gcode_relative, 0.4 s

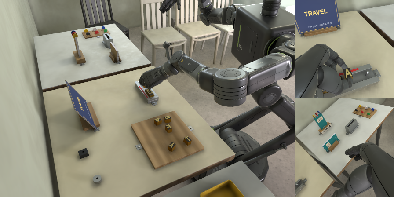R 366 -381 290, 40 63 -66, 68 -69 -25, 96, tips 15 -12 123, 21 106 124, 4 106 125, -13 107 122, -28 104 102. L 549 -13 66, 16 -53 -83, -96 -29 0, 10, tips 15 -30 124, 15 -66 125, 6 -45 63, -10 -43 56, -22 -42 51. Base. Camera 665 871 694, -11 -77 -63, -99 14 0

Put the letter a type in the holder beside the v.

T2 G91 G1 X-1.1 Y1.1 Z-0.4 A0.0 B0.0 C0.0 S0.0
